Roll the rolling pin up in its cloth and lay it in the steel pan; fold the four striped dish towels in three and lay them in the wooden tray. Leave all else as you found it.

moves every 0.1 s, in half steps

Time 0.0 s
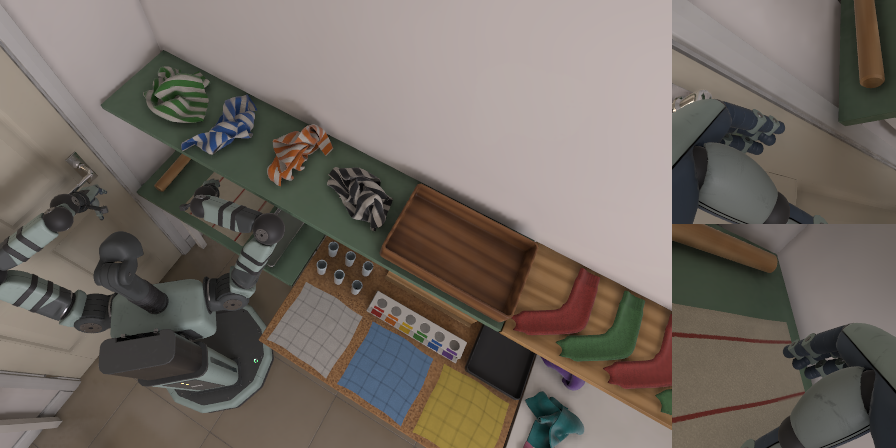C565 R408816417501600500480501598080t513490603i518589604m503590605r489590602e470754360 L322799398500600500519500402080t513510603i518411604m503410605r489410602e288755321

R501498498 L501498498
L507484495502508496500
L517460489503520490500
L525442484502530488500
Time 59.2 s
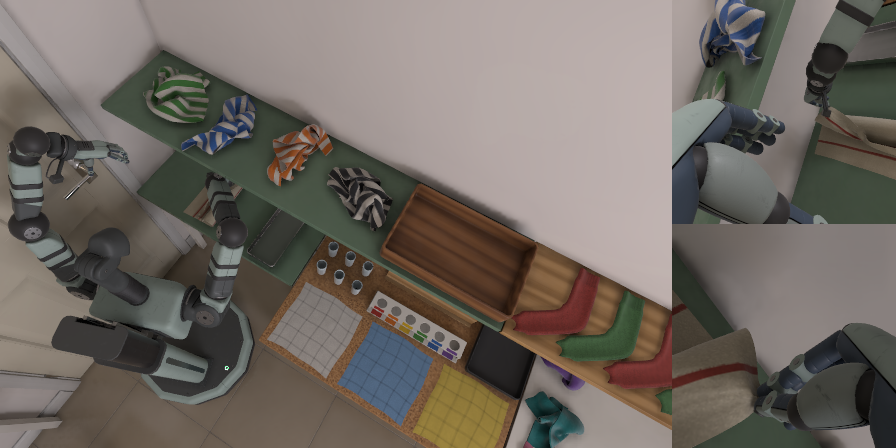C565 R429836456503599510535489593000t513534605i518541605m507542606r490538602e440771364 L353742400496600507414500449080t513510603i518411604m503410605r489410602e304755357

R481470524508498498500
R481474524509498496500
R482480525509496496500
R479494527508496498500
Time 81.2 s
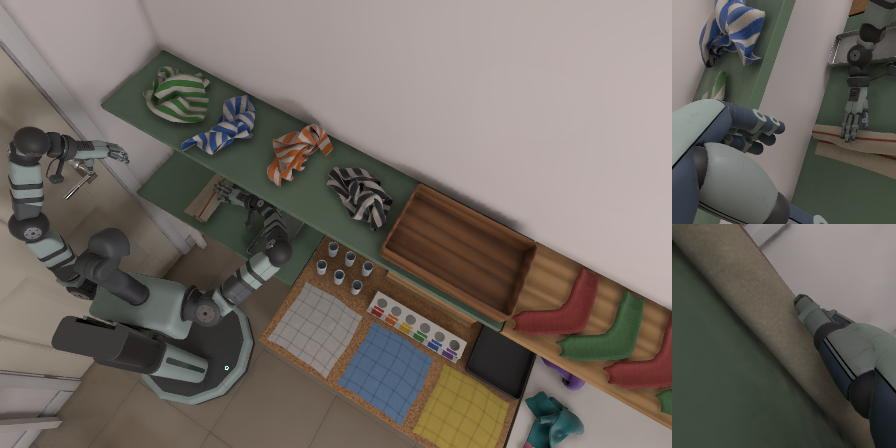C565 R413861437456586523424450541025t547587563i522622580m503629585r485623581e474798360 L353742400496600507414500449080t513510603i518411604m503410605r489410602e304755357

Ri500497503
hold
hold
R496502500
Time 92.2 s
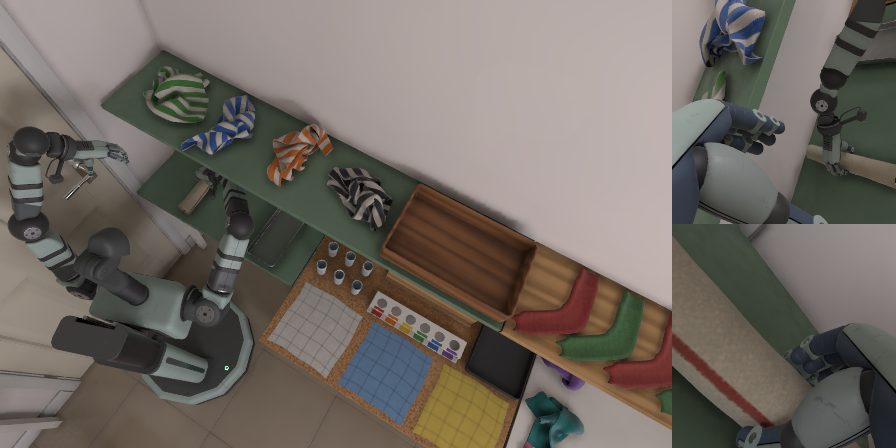C565 R386853453483598509413481546043t513510605i517565606m504566606r490566602e442786377 L353742400496600507414500449080t513510603i518411604m503410605r489410602e304755357

Rt500501500i500495500m500494500r500495500
Rt500501500i500494500r500495500
Rt500501500i500494500m500494499r500495500
Rt500501500i500493500m500493499r500494500
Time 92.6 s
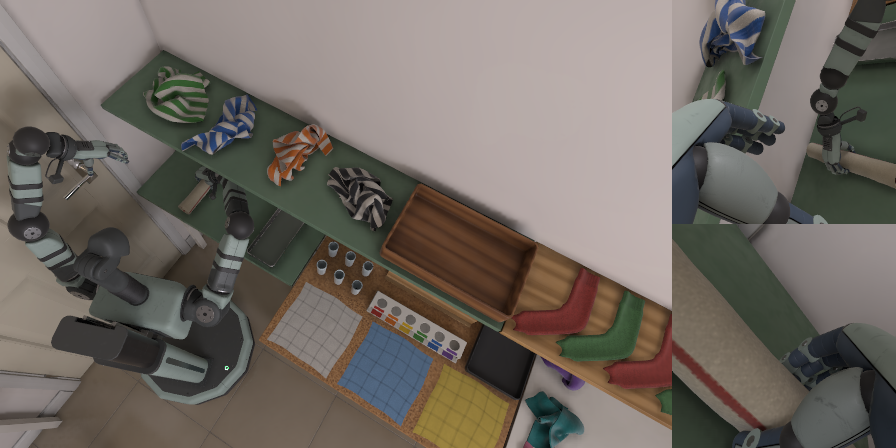C565 R386852453483598509413481546043t513506605i517562606m503562606r490562603e442786377 L353742400496600507414500449080t513510603i518411604m503410605r489410602e304755357

Rt499501500i500493499r500494500
Rt499501500i500492499m500494499r500494499
R501498498i500492499m500494499r500493499
Rt500502500m500494500
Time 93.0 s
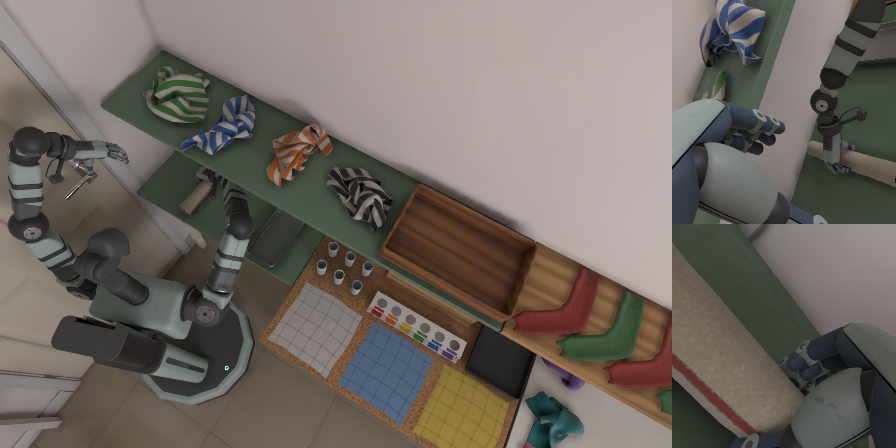C565 R386853453483598509413481546042t513501604i517556606m503556605r489557602e442786377 L353742400496600507414500449080t513510603i518411604m503410605r489410602e304755357

Rt500502500i500493500m500495500r500494500
Ri500493500m500494500r500494500
Rt499503500i500498499m500493499r500493499
Rt499503500m500493499r501492499
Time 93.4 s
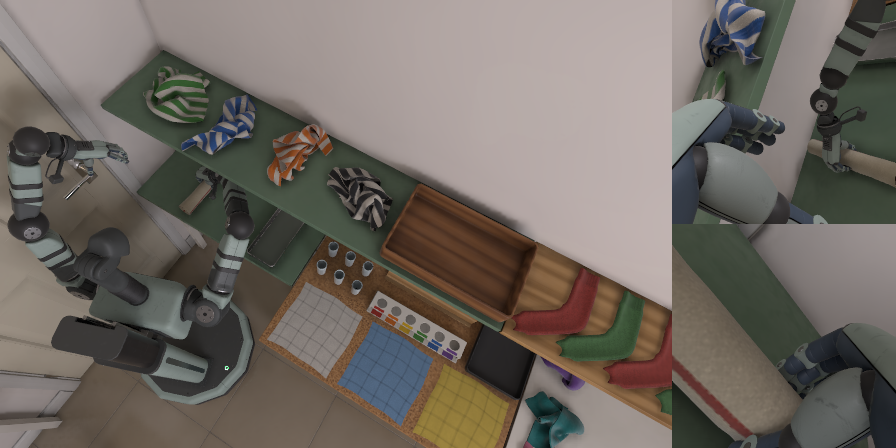C565 R386852453483598509413481546042t514499604i517554607m503554607r489554603e442786377 L353742400496600507414500449080t513510603i518411604m503410605r489410602e304755357

Rt499505500i500494498m500497498r501497499
Rt499517500i500488497m501494497r501495498
Rt500528499i500482495m501491496r501493497
Rt500534496i499479492m501489495
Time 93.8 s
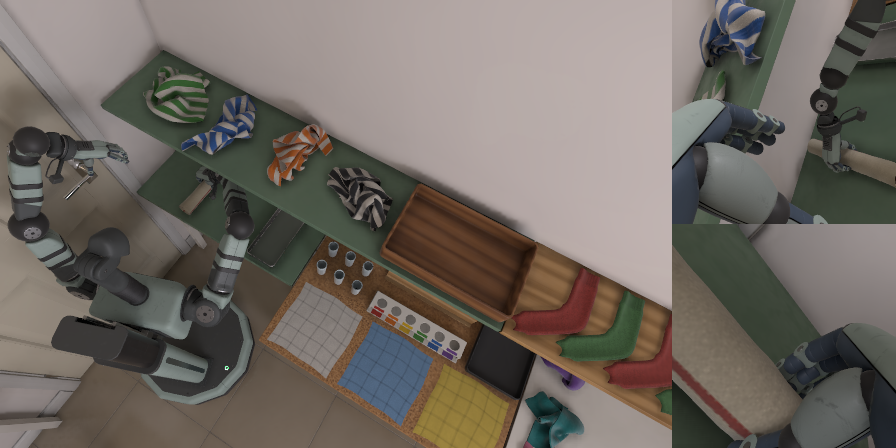C565 R386852453483598509413481546040t514499604i518553606m504552606r489553603e442786377 L353742400496600507414500449080t513510603i518411604m503410605r489410602e304755357

Rr500494498
hold
hold
Rr501494498
R501494498
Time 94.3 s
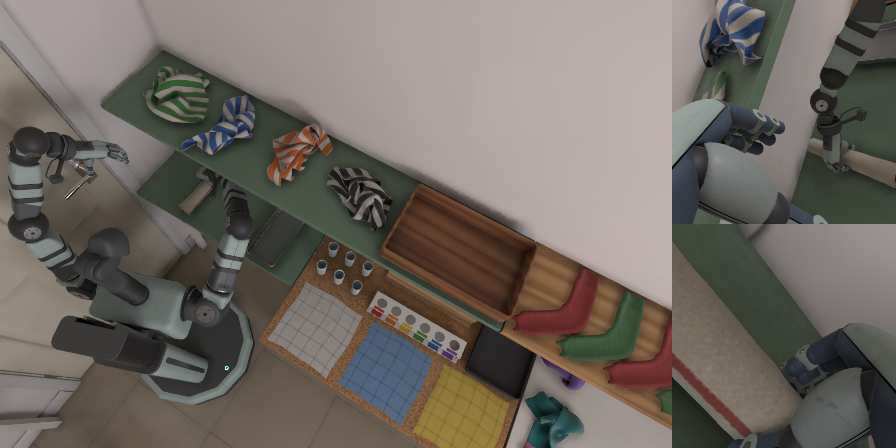C565 R386852453483598509413481546040t514500604i516553606m504552606r489553603e442786377 L353742400496600507414500449080t513510603i518411604m503410605r489410602e304755357

R501482498
R502472496
R506466494
R512466491
